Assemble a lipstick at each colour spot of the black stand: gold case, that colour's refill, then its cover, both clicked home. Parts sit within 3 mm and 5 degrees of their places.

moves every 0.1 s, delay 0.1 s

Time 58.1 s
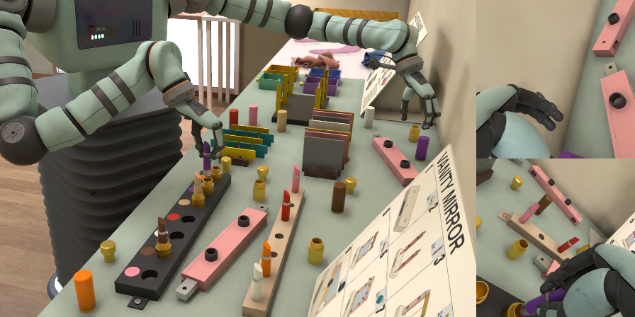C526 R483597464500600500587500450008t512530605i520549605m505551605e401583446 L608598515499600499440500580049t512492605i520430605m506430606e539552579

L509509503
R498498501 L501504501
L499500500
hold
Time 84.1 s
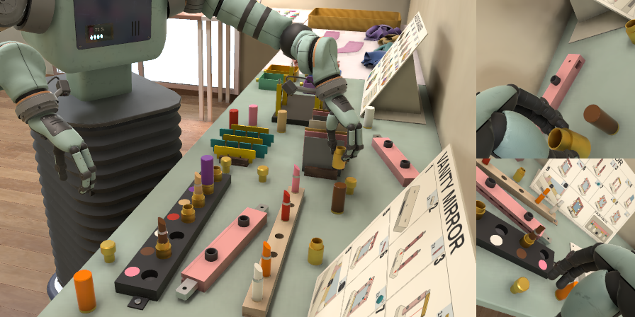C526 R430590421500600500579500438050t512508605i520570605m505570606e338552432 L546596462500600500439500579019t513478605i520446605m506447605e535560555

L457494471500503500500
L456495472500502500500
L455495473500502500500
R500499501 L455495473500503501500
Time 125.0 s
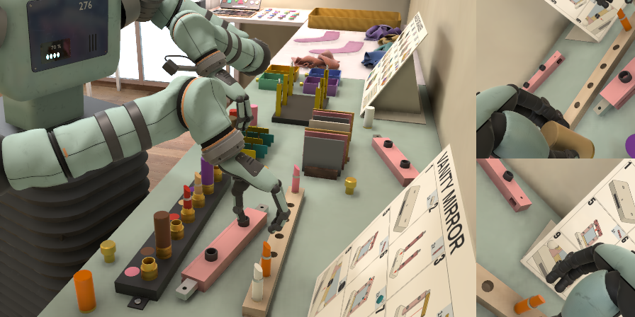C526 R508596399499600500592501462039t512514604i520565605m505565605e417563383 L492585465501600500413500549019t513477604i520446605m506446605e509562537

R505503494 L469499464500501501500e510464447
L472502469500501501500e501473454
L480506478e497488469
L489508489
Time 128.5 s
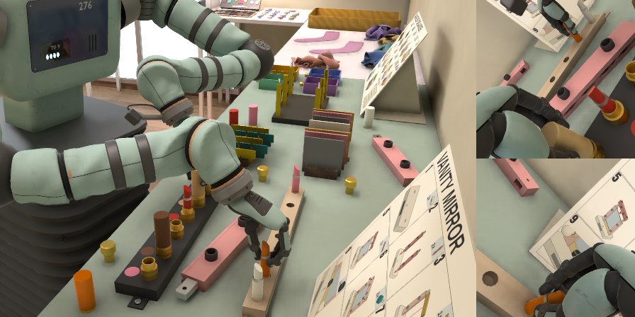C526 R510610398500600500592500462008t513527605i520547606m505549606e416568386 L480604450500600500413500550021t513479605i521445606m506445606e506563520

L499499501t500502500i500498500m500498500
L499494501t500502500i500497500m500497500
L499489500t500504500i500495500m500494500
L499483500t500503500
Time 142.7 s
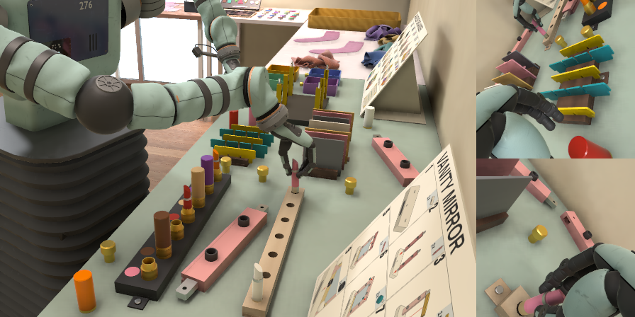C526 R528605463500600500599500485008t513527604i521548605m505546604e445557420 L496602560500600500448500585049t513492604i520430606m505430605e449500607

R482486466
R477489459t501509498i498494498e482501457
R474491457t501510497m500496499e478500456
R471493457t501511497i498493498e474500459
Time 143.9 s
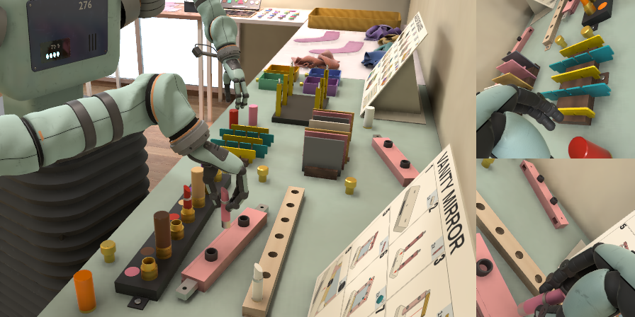C526 R489596413501600500599499485008t512527604i520548606m505546605e405555372 L496602560500600500448500585049t513492604i520430606m505430605e449501607

R458497469
R458498472
R460499476
R465500480
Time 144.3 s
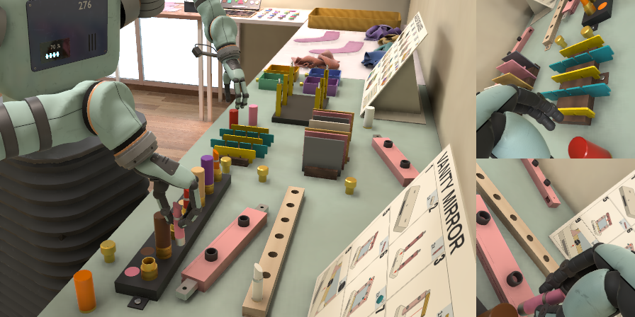C526 R472596400501600500599499485008t512527604i520548606m505546605e384550365 L495602560500600500448500585049t513492604i520430606m505430605e449501607

R475501487
R485502493t501508498
R493501497t501507498i499494498m500497498
hold
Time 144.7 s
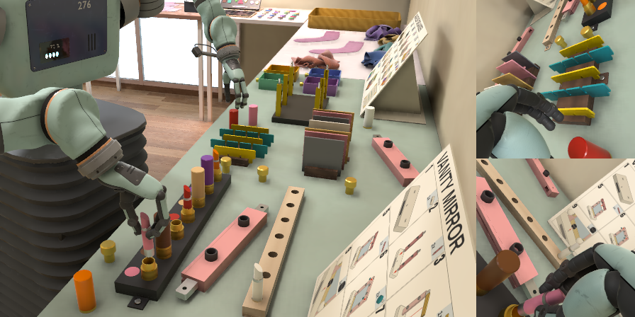C526 R464597396500600500599500485008t512527604i520548606m505546605e376547364 L495602560500600500448500585049t513492604i520430606m505430605e449501607

R499499500i499495498m500497499
hold
hold
Le506496498
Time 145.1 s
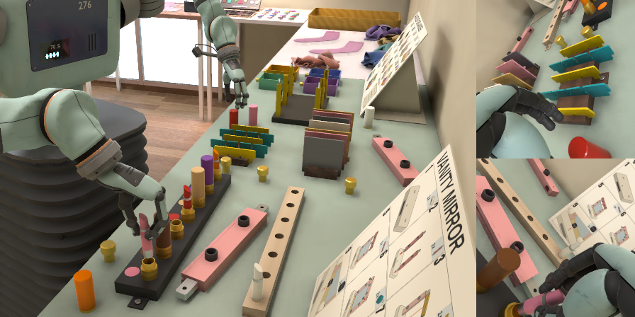C526 R464597396500600500599500485008t512526604i520548605m505546605e376547364 L495602560500600500448500585049t513492604i520430606m505430605e449501607

hold
Le509494496
hold
Le508495496
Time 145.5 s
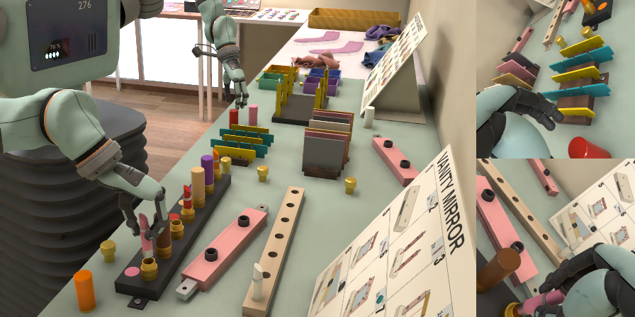C526 R464597396500600500599500485008t512526604i520548605m505546605e376547364 L495602560500600500448500585049t513492604i520430606m505430605e452498605

hold
Le509495496
hold
Le510495495
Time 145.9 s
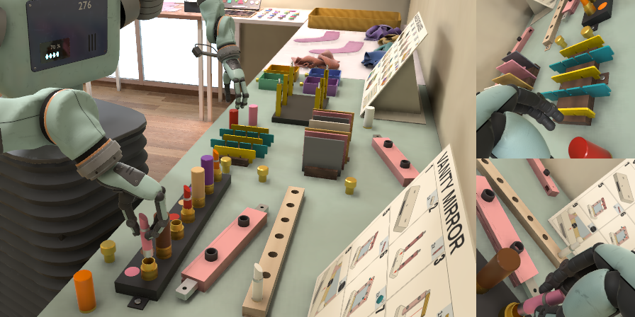C526 R464597396500600500599500485008t512526604i520548605m505546605e376547364 L495602560500600500448500585049t513492604i520430606m505430605e456496604

Le511494494
Le511494494
Le511494494
Le512494493
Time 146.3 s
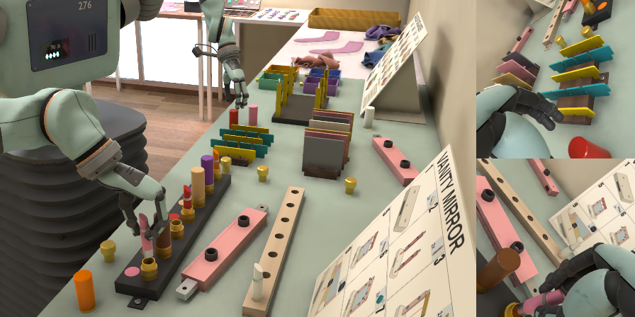C526 R464597396500600500599500485008t512526604i520548605m505546605e376547364 L496602560500600500448500585049t513492604i520430606m505430605e460493601

Le514493491
Le516493489
R499499500 L499500500t500495500i500503500m500504500e515496491
R499500500501500502500 L499508501t500494500i500504500m500505500e513505498
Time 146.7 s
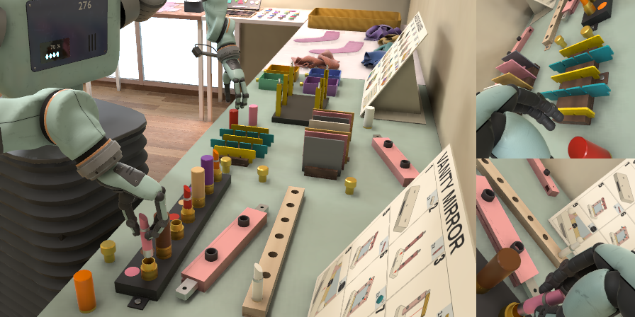C526 R464597396500600500599500485008t512526604i520548605m505546605e376547364 L495603560500600500448500585048t513491604i520431606m505431605e467490597

R500502500502500503500 L499515502t500494500i500504500m500505500
R500503500501500502500 L499521502t500496500i500505500m500505500
R500504500 L499522501t500497500i500502500m500502500
R499505500 L500515501t500493499i499504499m500504499
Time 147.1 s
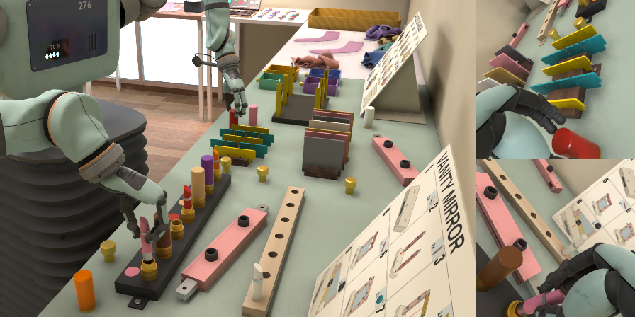C526 R465599396497600501599504485008t512526604i520548605m505546605e377548364 L495612560500600499448501585036t513485604i520436606m505437605e473498599

R499504500 L499508500t499500500i500502500m500501500
Lt500497499i500504499m500503499
Lt500502500i501500500m500499500
R499499500 Li500499500m500499500
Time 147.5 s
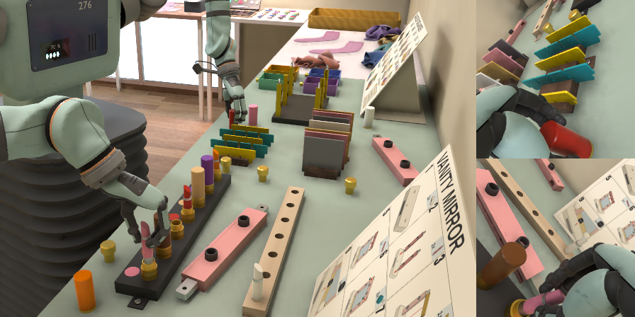C526 R465600396497600501599504485008t512526604i520548605m505546605e377549364 L495614560500600500448500585031t513482604i520439605m505438605e474500599

Lt500502501
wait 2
R499502500t502510498i498493498m500496498 Lt500495500i500505500m500504500
R499507500t502510497m500495497 Lt500494500
R498510500 Lt500494500i500505500m500505500
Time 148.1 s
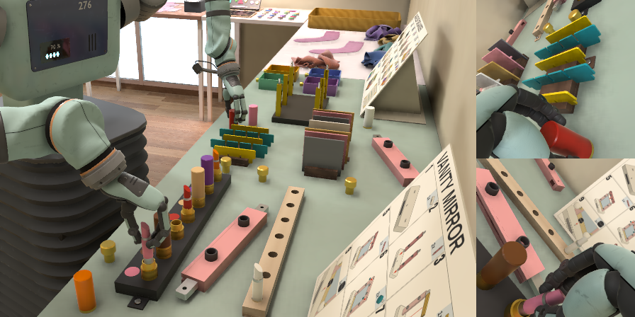C526 R465602396497600501599503485008t513527604i520548606m505546605e377550365 L495614560500600500448500585030t513482605i520440605m505439605e474500599

R498512500 Lt500495500i500505500m500505500
R499511500 Lt500495500i500505500m500504500
R499508501 Lt500501500i499500500m500505500
R499506501 Lt500497499i500502500m500501500
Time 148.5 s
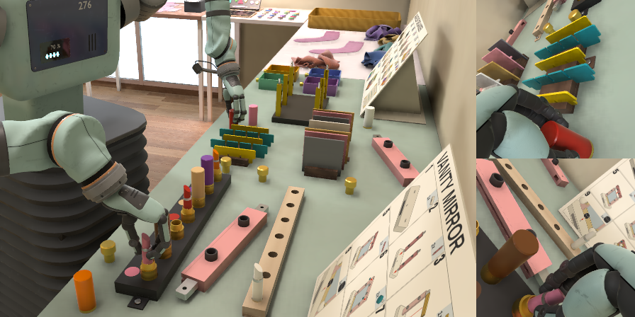C526 R464607396497600501599504485008t513526604i520548606m505546604e377553366 L495614560500600500448500585021t513478605i520444606m505444605e474500599

R499506500e502501500 Lt501490498i499504499m500503499
R499507500t501512496 Lt501485496i499507498m500504498
R499507500t501514496i498492497m500495498 Lt501489497i499505498m500504498
R498507500t502516495 Lt501489497i499507498m500505498
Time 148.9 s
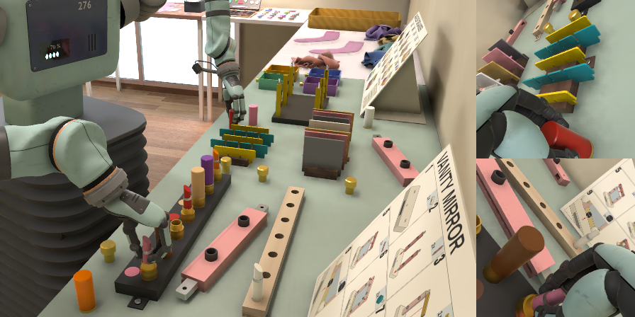C526 R465608396497600501599503485008t513526604i520547605m505545604e377553366 L495614561500600500448500585019t513476605i520445605m505445605e474500599

Rt502515496 Lt501489497
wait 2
Lt501488497m500506498
hold
Rt501513496i499494497m500496499 Lt501489497m500505498e495502504
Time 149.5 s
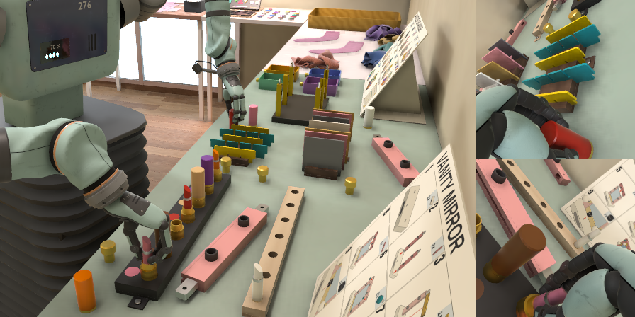C526 R465608396497600501599503485008t513526604i519546605m505545604e377553366 L495614561500600500448500585019t513476605i520445605m505445605e474501599

Rm500497499
Rt501510497i499495498 Le493502505
R498502500t500504500i500498500m500499500 L500492499i499506499
R499499500t500499500i500500501m500500499 L503484495
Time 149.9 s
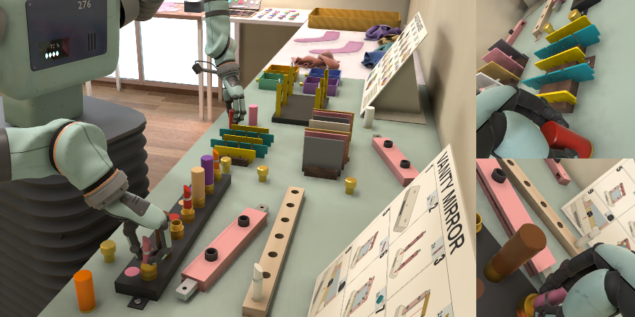C526 R465609396497600501599503485008t512526604i520547605m505545604e377553366 L496614560500600500448500585019t513477605i520445605m505445605e471501601

R499498500t500499500i500501500m500501500 L510477485
Rt500498500i499502500m500502500 L517472474
Ri500502499m500503500 L521474466e493502504
R498498501t500495500i500506500m500507501 L522478461e496516509
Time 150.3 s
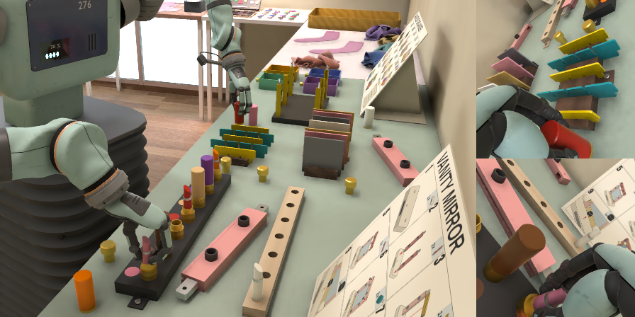C526 R465609396497600501599504485012t512523605i520549606m505547604e377553366 L501604552500600500448500585019t513476605i520445606m505445605e467498602

R499491501t501491500i500513500m500514501 L520481458e505523507
R499484500t501489500i500515500m500516501 L519483456
R499478500t500493500 L517484454
R502473499t500497500 L514485453
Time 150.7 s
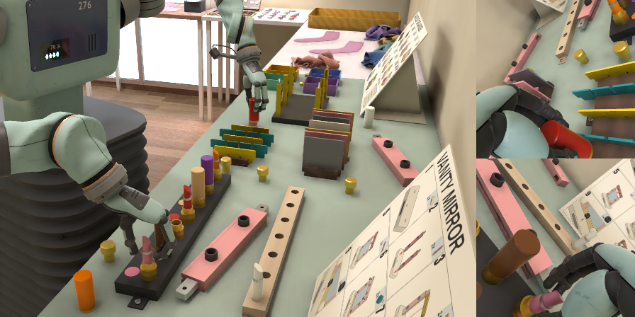C526 R465604396497600501599503485035t513514605i520562605m506562605e377549365 L511596533500600500448500585019t513476605i520445606m505445605e474506601

R513476495 L510486451
R527482492 L507486451
R539489489500500499500 L503488451
R546494488499500498500 L500489450
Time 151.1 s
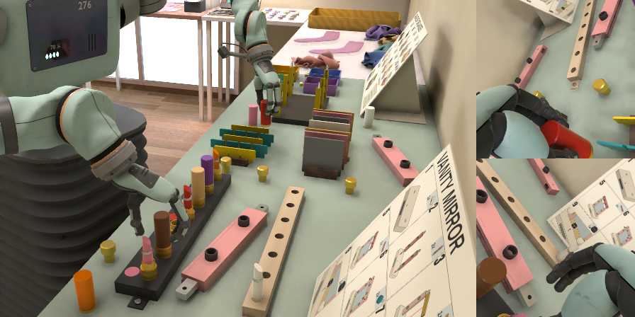C526 R473595393497600501599503485040t513513605i520565605m506565605e386547365 L516591511500600500448500585019t513476605i520445606m505445605e491508590

R548497486 L496489450
R548498486499500498500 L492490451e532499457
R545500487499500497500 L488491451
R539503489 L484491452
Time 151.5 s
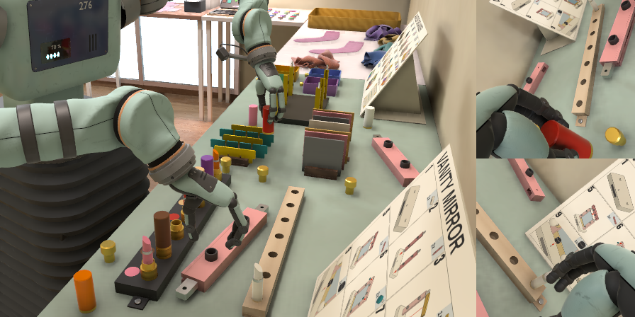C526 R495595388498600501599502485040t513513605i520565605m506565605e403549369 L514587489500600500448500585019t513476605i520445606m505445605e506507572

R527504492 L480492453
R515505496 L477493454
R505503498 L474494456e513498445
L470495458
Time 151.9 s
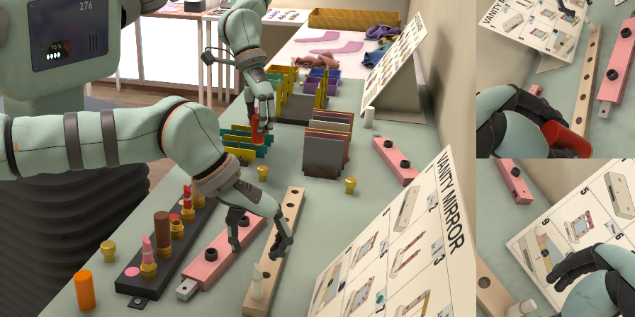C526 R506597385499600500599501485040t513513605i520565605m506565605e410551373 L506584468500600500448500585019t513476605i520445606m505445605e514507549

L468496460
R499499501 L466497462
L463500464
L462501467
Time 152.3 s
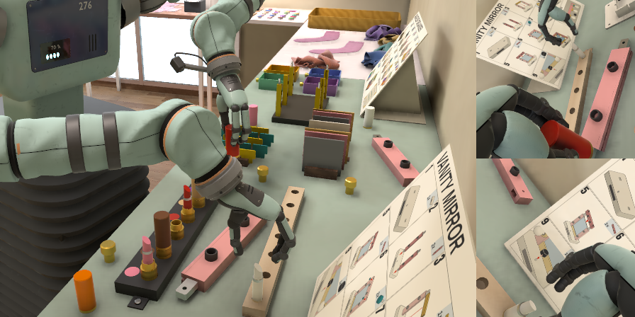C526 R506597385500600500599500485040t513513605i520565605m506565605e410551373 L492584450500600500448500585019t513476605i520445606m505445605e514508525

L464504472e489505452
L467507478e488506459
L477508486
L488507494
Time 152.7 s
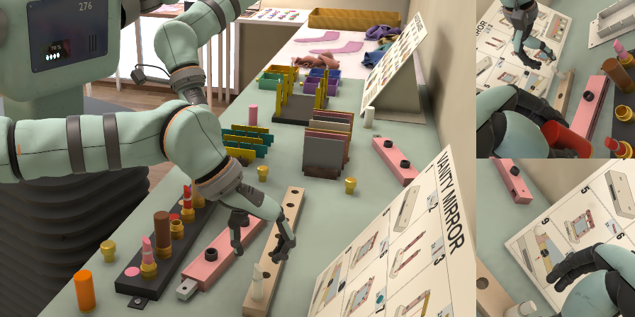C526 R506597384500600500599500485040t513513605i520565605m506565605e410551373 L477586438500600500448500585019t513476605i520445606m505445605e510510507

L495504499
hold
L500499501t502488497i499507498
hold
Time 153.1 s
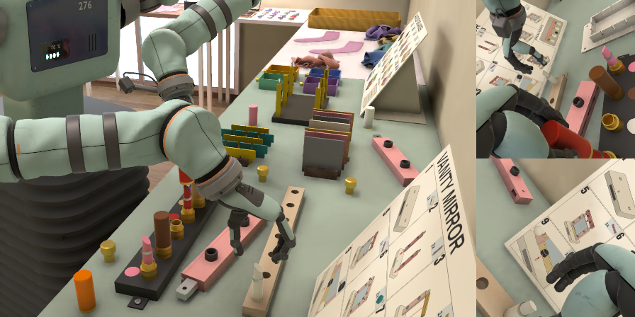C526 R506597384500600500599500485040t513513605i520565605m506565605e410551373 L475588437500600500448500585019t513476605i520445606m505445605e509512505

hold
hold
R500498501 L500499502
L500499503
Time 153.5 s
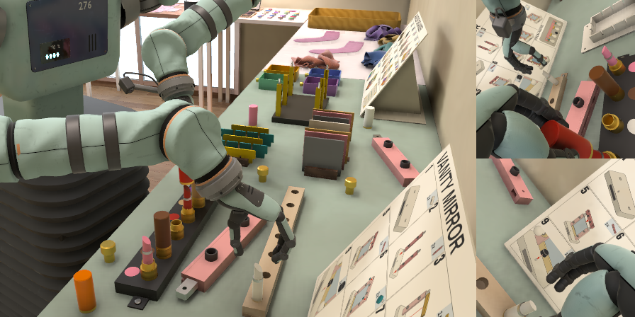C526 R506597384500600500599500485040t513513605i520565605m506565605e410551373 L475588437500600500448500585019t513477605i520445606m505445605e509512506

R500498502
hold
hold
R499507501t500504500i500498500m500498500 L500501501499500501500
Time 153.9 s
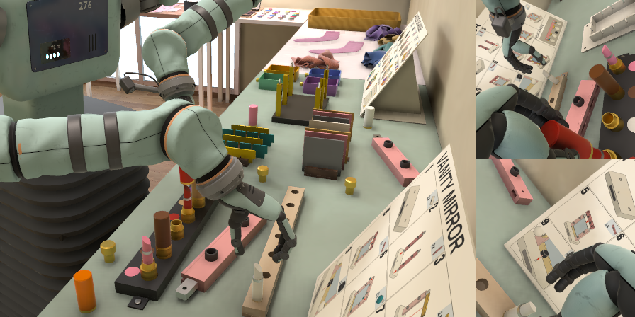C526 R506597385500600500599500485040t513513605i520565605m506565605e410551373 L475588437500600500448500585019t513477605i520445606m505445605e510512506

R499516501t500507500i500495500m500495500 L500504501498500503500
R499522501t500507500 L500509500
R499524501t500506500i500495500m500495500 L500514500
R499518500t500505500i500496500m500495500 L499519501
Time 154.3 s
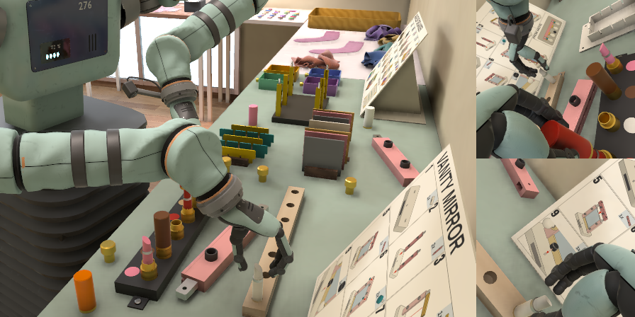C526 R506607385500600500599500485028t513520605i520560605m505560605e410556375 L476593437497600498448500585019t513477605i520445606m505445605e511516507

R499509501t500505500i500496500m500495500 L499520502
R499503502t500505500i500496500m500495500 L499516502
Rt500505499i500496500m500495500 L500512501
Rt500505500i500496500m500495500 L500509501
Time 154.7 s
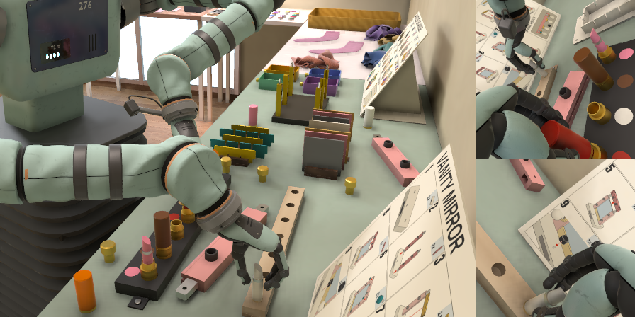C526 R506610385500600500599500485017t513525605i520555605m505554605e410557376 L476601437497600498448500585019t513477605i520445606m505445605e511523506

Rt500505500i500495500m500495500 L499506501
Ri500495500m500495500
Rt500499500i500495500m499500500
Rm500501499
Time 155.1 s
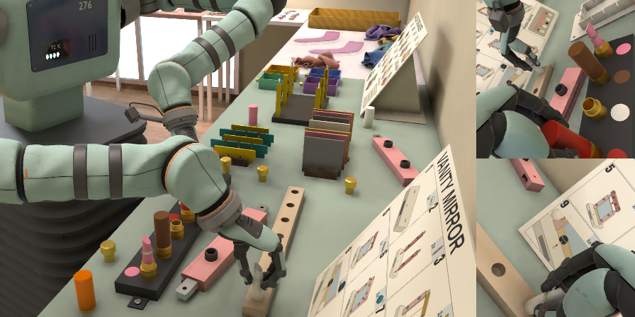C526 R506610385500600500599500485011t513527605i520550606m505551606e410557376 L475603437497600498448500585019t513477605i520445606m505445605e511525506

Rt500507498i500499499m500497499
Rt501512497i499499499m500495499
Rt501509498i500500499m500497499
Ri499498499m500496498
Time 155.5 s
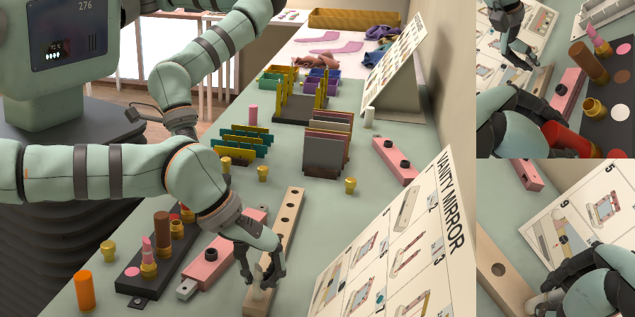C526 R506610385500600500599500485009t513530605i520551605m505551606e410557376 L475603437497600498448500585019t513477605i520445606m505445605e511525506

Rt500507498i499496499m500495498
Rt500508498 Lt501491498i500505499m500503499
L500501501t500497500i500502500m500501500
L500502501t500501500i500499500m500499500
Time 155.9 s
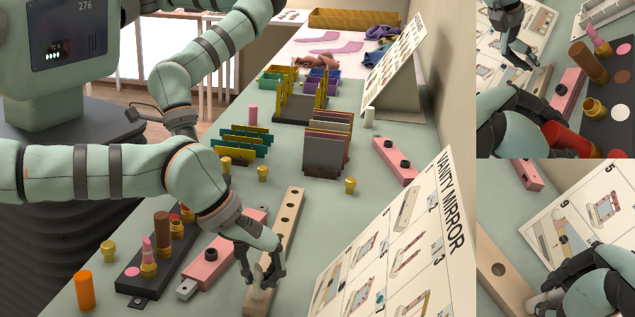C526 R506610385500600500599500485009t513529605i520550605m506550605e410557376 L476603437497600498448500585020t513477605i520445606m506445605e511525506

L499501501t500501500i499499500m500499500
L499499501t500502500i499498500m500498500
L499494501t500502500i500497500m500497500
L499489501t500505500i500495500m500495500e500490500
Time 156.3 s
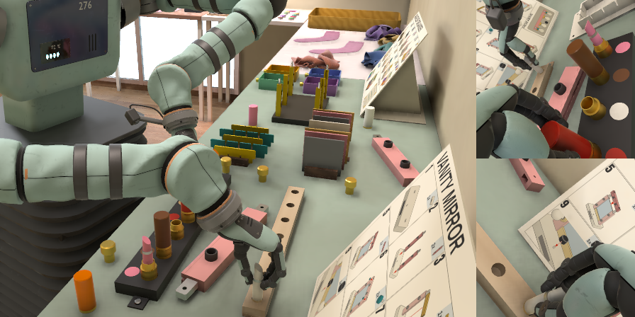C526 R506610385500600500599500485009t513529605i520550605m506550605e410557376 L475603437497600498448500585025t513479605i520442606m506442605e511525506

L500484501t500504500m500497500e500486501
L500480501m500498500e500484502
L499482501
L499487501i500500499
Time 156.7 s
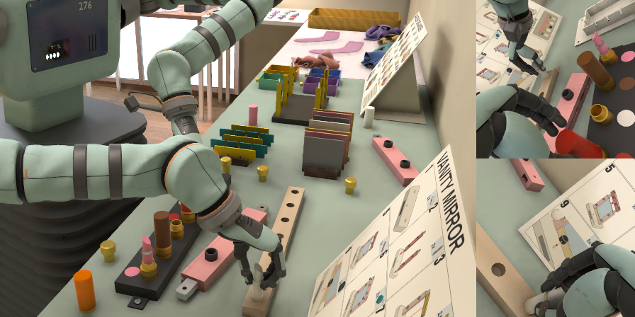C526 R506610385500600500599500485009t513529605i520550605m506550605e410557376 L476596437497600498448500585032t513483605i520438606m506439605e511519506

L499493501
hold
hold
Lt500495499i500502500m500503500
Lt500493499i500504500m500505500
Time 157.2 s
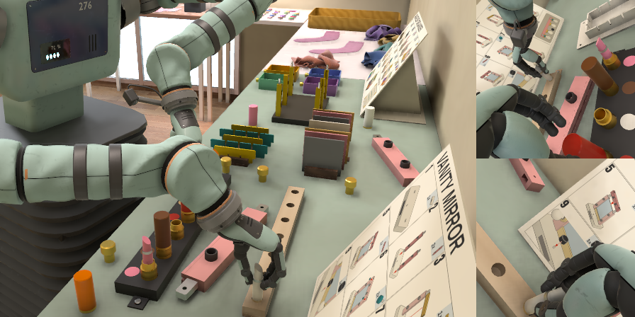C526 R506610385500600500599500485009t513529605i520550605m506550605e410557376 L475595437497600498448500585031t513482605i520439605m506439605e511518506

L499500501t500494500m500505500
Lt500496500i500504500m500505500
L500500501t500497500i500504500m500505500
L500500501t500496500i500504500m500505500
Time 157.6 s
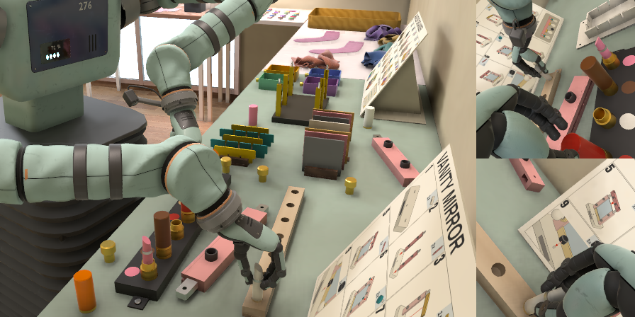C526 R506610385500600500599500485009t513529605i520550605m506550605e410557376 L475595437497600498448500585019t513476604i520444605m506446605e511518506

Li500504500m500505500
L499500501t500496500i500504500m500505500
L499501501t500496500i500504500
L500502501t500496500i500504500
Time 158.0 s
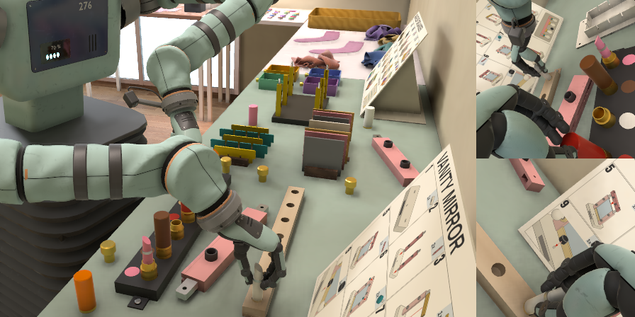C526 R506610385500600500599500485009t513529605i520550605m506550605e410557376 L475596437497600498448500585009t513472604i520449605m506452605e511519506

L500505501t500498500
L499508502t500496499m500502500
R500499500 L499510502t500492497i500503499m500504499
L500511501t501489496i499504498m500504498
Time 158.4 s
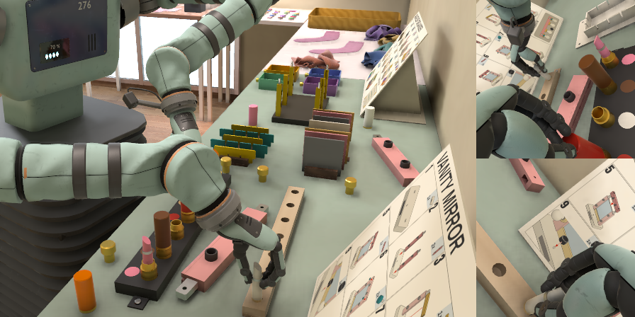C526 R506609385500600500599500485009t513529605i520550605m506550605e410557376 L475596437498600498448501585004t513468604i520450606m505455604e511519506

L501511501t501495499i499503499m500502500
Rt499508497i500497499m499494497 Li499504499
Lt500500501m500500501
hold
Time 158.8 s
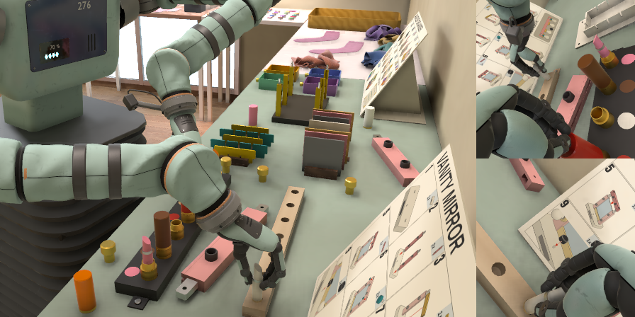C526 R506610385500600500599500485008t513529605i520550605m505550605e410558376 L475597436498600497448501585000t515461601i520450605m505458602e511520506

Lt499499500i499505498m500500501
hold
hold
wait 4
Rt500509498
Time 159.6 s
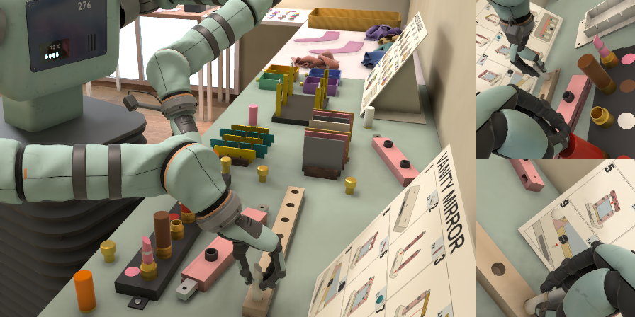C526 R506610385500600500599500485008t513529604i520550605m505550605e410557376 L475597436498600497448501585000t515458600i520451605m505460601e511520506

Ri499497499
Rt500509497
hold
hold
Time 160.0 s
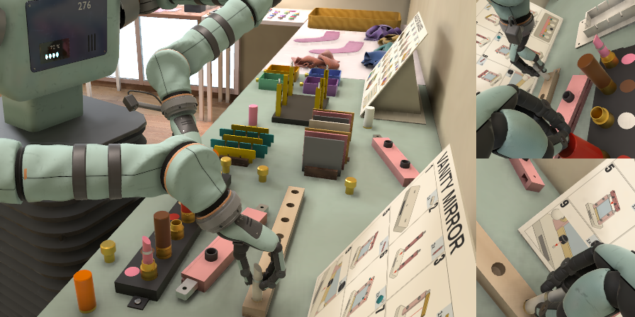C526 R506610385500600500599500485008t513529605i520550605m505550605e410557376 L475597436498600497448501585000t515458600i520451605m505461601e511520506

hold
hold
Lt498503502i499504499m500497502
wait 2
Lt498504502
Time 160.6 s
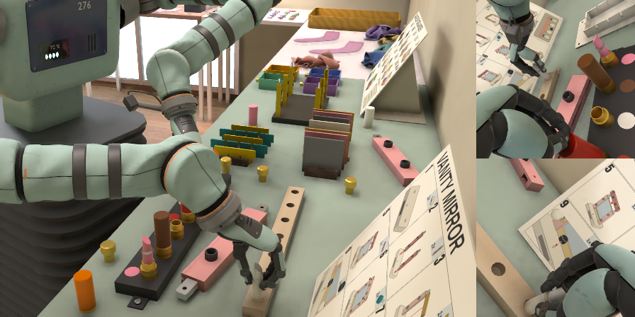C526 R506610384500600500599500485008t513529604i520550605m505550605e410557376 L475597436498600497448501585000t515457600i520450605m505460601e511520506

Lt498505502i499504499
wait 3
R500491501 L502497504
R499484503 L505488508t498511504i500499500m501491504
R492479511 L515486519500498500500t498522504i501488501m501485503
R483478520 L525489532500496500500t498528504i502481501m501476503e510487536
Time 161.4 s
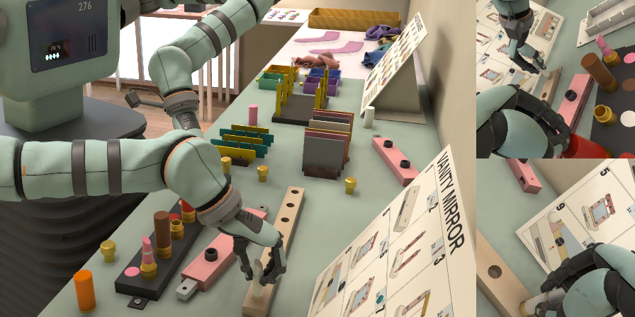C526 R506606385500600500599500485008t513529604i520550605m505550605e409555374 L477594439497600498448500585000t514463602i520450605m505456604e513517511

R474481530t499509497i499496499m500493497 L531492539500494500500t499525501i500483500m500477501
R468486537t499510497 L534494540500493500500t500515500i499489500
R466490539 L536497541501492500500
R466491540 L536498540501491500500
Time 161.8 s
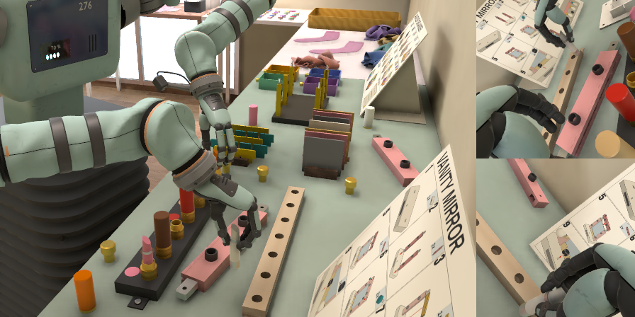C526 R494598398501600500599499485008t512529604i519550605m505550605e402554370 L492592456497600497440501580046t513490605i520431606m505431605e516513534

R465493540 L536498540501490499500e497493547
R466494539 L535499541501490499500e493494544
R468496536 L535498540501489499500e491496543
R472499532 L535499540501489500500e489497541
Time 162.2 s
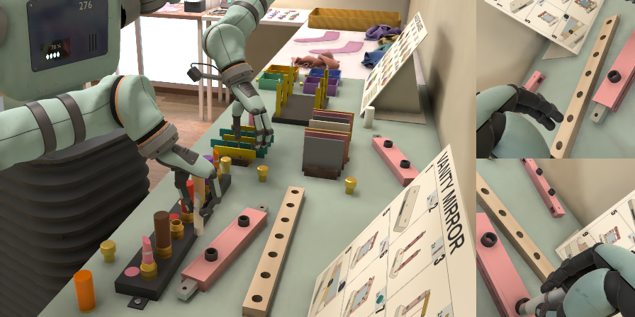C526 R479595415501600500599499485008t512529605i519550605m505550605e398555370 L508591474498600498428500570049t513492605i520430606m505430605e513511555

R481501523 L535499540501489500500e486495538
R489502513 L535499540501488499500e485495535
R494502506e501501500 L535499539501488499500e485498531
L535499539500488500500e484498529
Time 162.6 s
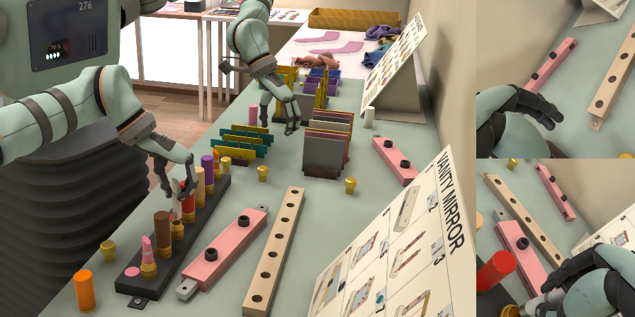C526 R472597423500600500599500485008t512529605i519550605m505550605e399557370 L523592492499600498417500556049t513492605i520430606m505430605e506509572

L535499540500487500500e486495522
L535501541501487499500e488498517
R499499500 L535499540501488499500e489501515
L534501539501488500500e491502512
